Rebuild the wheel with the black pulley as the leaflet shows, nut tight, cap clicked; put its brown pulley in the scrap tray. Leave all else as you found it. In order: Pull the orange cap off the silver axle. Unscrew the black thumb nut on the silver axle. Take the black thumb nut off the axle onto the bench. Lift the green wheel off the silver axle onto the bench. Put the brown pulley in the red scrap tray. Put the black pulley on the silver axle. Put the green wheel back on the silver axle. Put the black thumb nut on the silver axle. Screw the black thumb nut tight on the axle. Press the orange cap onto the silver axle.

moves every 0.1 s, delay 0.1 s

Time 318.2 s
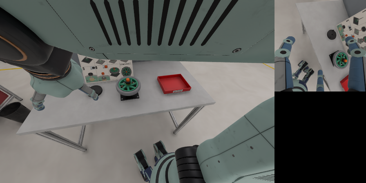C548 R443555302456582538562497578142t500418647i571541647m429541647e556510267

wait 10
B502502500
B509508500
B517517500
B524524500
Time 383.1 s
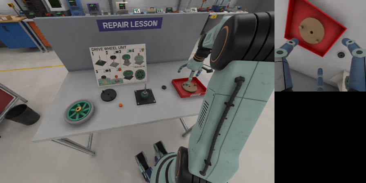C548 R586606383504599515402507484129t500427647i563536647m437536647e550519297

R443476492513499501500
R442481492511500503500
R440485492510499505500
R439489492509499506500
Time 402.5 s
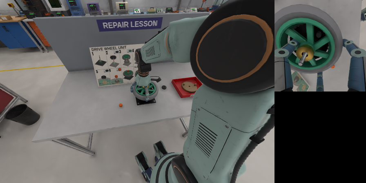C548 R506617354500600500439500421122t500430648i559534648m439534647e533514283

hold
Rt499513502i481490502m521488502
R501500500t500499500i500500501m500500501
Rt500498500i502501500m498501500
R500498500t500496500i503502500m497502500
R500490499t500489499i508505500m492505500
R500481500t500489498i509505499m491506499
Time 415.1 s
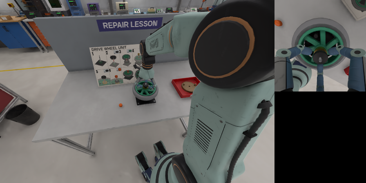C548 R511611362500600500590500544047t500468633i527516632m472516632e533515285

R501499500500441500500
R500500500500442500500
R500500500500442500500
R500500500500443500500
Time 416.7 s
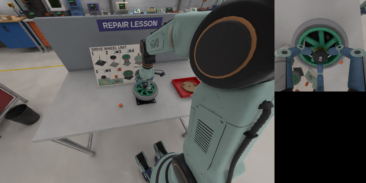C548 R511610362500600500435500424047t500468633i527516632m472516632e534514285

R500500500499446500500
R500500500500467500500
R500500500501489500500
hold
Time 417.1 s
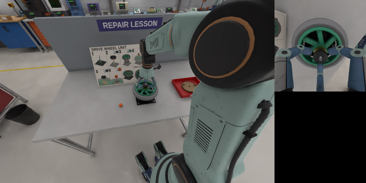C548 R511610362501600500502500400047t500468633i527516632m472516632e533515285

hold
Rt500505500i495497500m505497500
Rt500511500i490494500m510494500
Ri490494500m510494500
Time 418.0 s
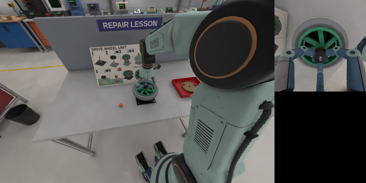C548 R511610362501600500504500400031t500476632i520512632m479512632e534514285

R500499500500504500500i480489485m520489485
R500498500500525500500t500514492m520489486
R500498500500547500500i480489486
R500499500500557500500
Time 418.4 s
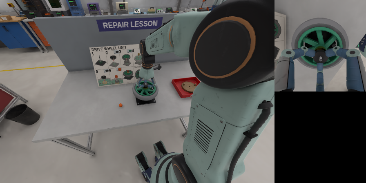C548 R511610362501600500488500401029t500478631i520511631m480511631e533515285

R500499500500558500500
R500499500500559500500
R500499500500559500500
R500499499500559500500
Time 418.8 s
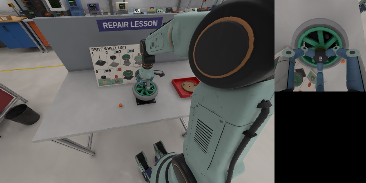C548 R511610362500600500423500436029t500477632i520511631m480511631e533515285

R500499499500558500500
R500499500500559500500
R500499500500558500500
R499499500500559500500
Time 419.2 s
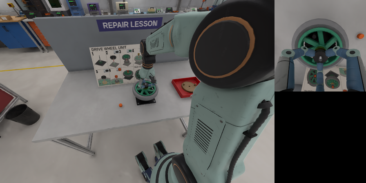C548 R511610362500600500405500531029t500477632i520511631m480511631e533515285

R499499500500559500500
R499499500500559499500
R499499500500559499500
R499499500501559500500
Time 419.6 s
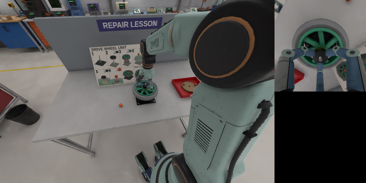C548 R511611362500600499464500593029t500477632i520511631m480510631e533515285

R500499500501558500500
R500499501500559500500
R500499501500559500500
R500499501500558499500m520491486
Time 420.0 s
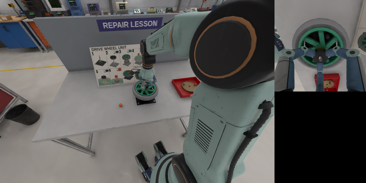C548 R511611362500600500551500586029t500477632i520511631m480510631e534515285

R500499501500559499500
R500499501501559500500
R500499501501559500500
R500499501500558500500
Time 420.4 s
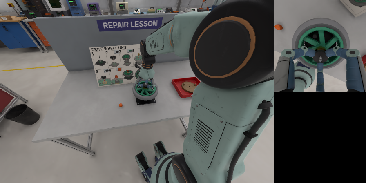C548 R511611362500600500599500515029t500477632i520511631m480511631e534514285

R500499501500558500500
R501499501500559499500
R501499500500555499500
R501499500500534500500
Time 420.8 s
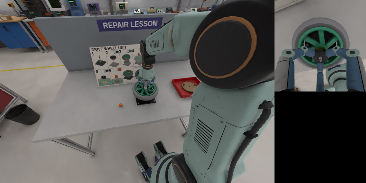C548 R511611362500600500574500432029t500477632i520511631m480511631e534515285

hold
hold
R501499500500500500500
hold
Rt500511494i484491490m516492490
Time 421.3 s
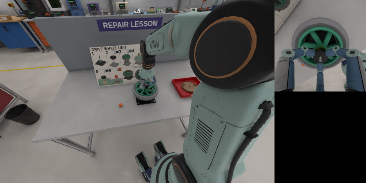C548 R511611362500600500550500413029t500477632i520511631m480511631e534514285

R501499500499499500500t500504498i494497497m506497497
R501499500499498500500t500499500i501500500m499500500
R501499500500497500500t500497500i502501500m498501500
R500499500500493500500t500495500i504502500m497502500
R500500500500474500500t500493500i506504500m495504500
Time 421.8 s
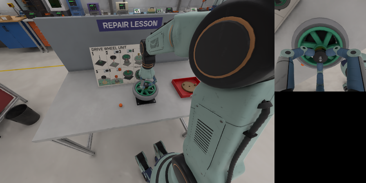C548 R511610362500600500552500414034t500475632i522512632m478512632e534515285

R500500500500453500500t500494500m494505500
R500500500500444500500t500497500m496503500
R500500500500443500500m499501500
R500500500500441500500
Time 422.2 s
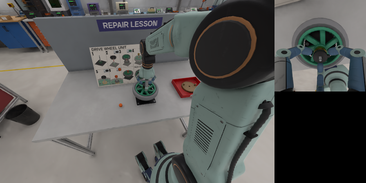C548 R511610362500600500586500449046t500469632i527515632m473516632e533515285

R500500500500441500500
R500500500499442500500
R500500500499441500500
R500500500500442501500
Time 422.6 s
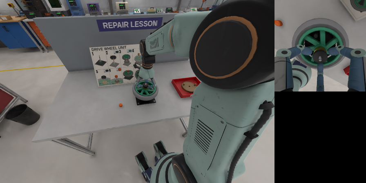C548 R511610362501600500590499544047t500468632i528516632m473516632e533515285

R500500500500443501500
R500500500500441500500
R500500500500442500500
R500500500499442500500
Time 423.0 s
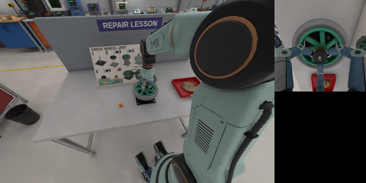C548 R511610362500600500522500597047t500468632i528516632m473516632e534514285

R500500500500442500500
R500500500500442500500
R500500500500442500500
R500500500500441500500
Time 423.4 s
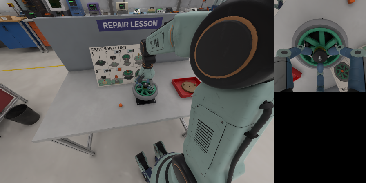C548 R511610362500600500439500579047t500468632i528516632m473516632e534514285

R500500500500442500500
R500500500500442500500
R500500500500442500500
R500500500500441500500
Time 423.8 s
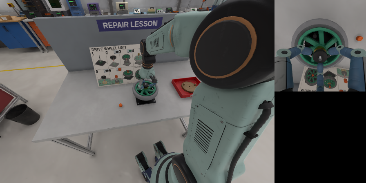C548 R511610362500600500400500503047t500468632i528516632m473516632e534514285

R500500500500442500500
R500500500500443500500
R500500500500442500500
R500500500500442500500
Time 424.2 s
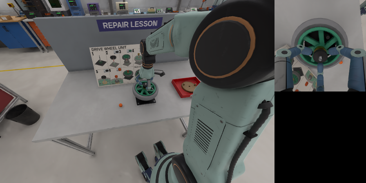C548 R511610362500600500435500424047t500468632i528516632m473516632e534515285

R500500500500445500500
R500500500500466500500
hold
hold
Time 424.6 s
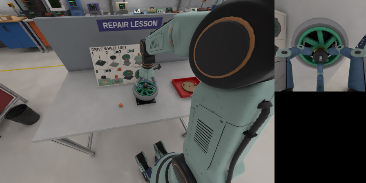C548 R511610362500600500503500400047t500468632i528516632m473516632e533515285

hold
R500500500500500500500t500511500i490494500m510494500
hold
Rt500511500i490494500m510494500
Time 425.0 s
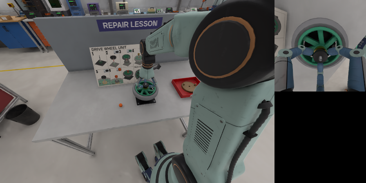C548 R511610362500600500504500400037t500474632i523514632m477514633e533515285

Rt500502498i496498497m504498497
Rt500507494i489494491m511494491
Rt500513491i482490485m518490485
R500500500500513500500t500514491i481489485m519489485
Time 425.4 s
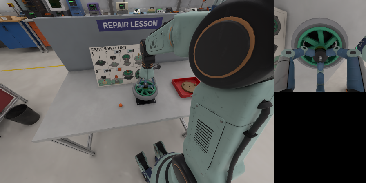C548 R511610362500600500504500400031t500477631i521512632m480512632e533515285

R500499500500537500500
R500499500500553500500i482489487m517488487
R500499500500558500500
R500499500500559500500
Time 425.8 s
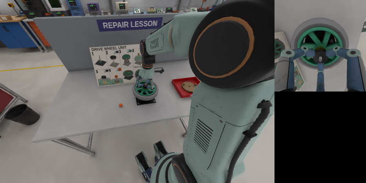C548 R511611362500600500448500415030t500478631i520512631m481512631e533515285

R500499500500559499500
R500499500500558499500
R500499500500558500500
R500499500500559500500
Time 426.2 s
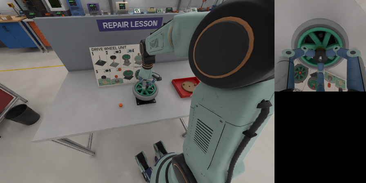C548 R511611362500600500401500488030t500478631i520512631m481512631e533515285

R500499500500558500500
R500499500500558500500
R500499500500558500500
R500499500500559500500
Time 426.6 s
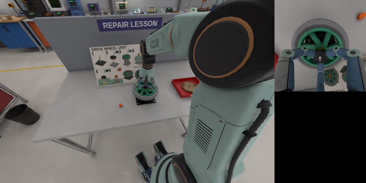C548 R511611362500600500428500569030t500478631i520512631m481512631e533515285

R500499500501559500500
R500499500500559500500
R500499500500558500500
R500499500500558500500
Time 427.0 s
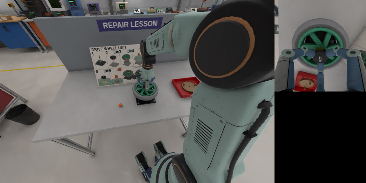C548 R511611362500600500509500600030t500477631i520512631m481512631e533515285

R499499500500558500500
R500499500500559499500
R500499500500559499500
R500499500501559500500m516488488
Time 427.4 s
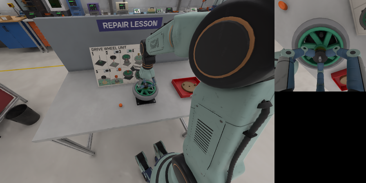C548 R511611362500600500583500556030t500477631i520512631m481512631e533515285

R500499500501559500500
R500499500500558500500
R500499501500559500500
R500499501500558499500
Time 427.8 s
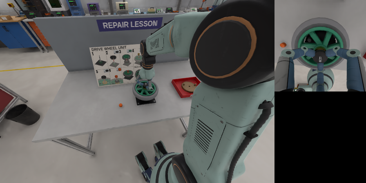C548 R511611362500600500595500470030t500477631i520512631m481512631e534514285

R500499500500558499500
R500499500500545500500
R500499500500522500500
hold
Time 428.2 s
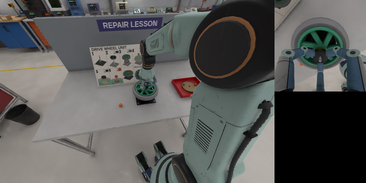C548 R511611362500600500551500414030t500478631i520512631m481512631e534515285

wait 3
R500498500
hold
hold
R501498500500499500500t500507496i491494494m509493494
R501498500500498500500t500500499i499500500m501500500
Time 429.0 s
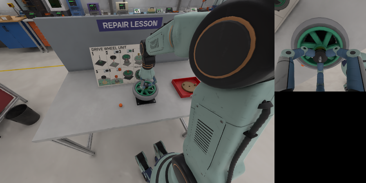C548 R511611362500600500550500413030t500477631i520512631m480512631e534515285

R500498501500498500500t500498500i502501500m499501500
R500498501500494500500t500496500i503502500m497502500
R500499500500474500500t500493500i506503500m495503499
R500500500500453500500t500494501i506503501m494503500
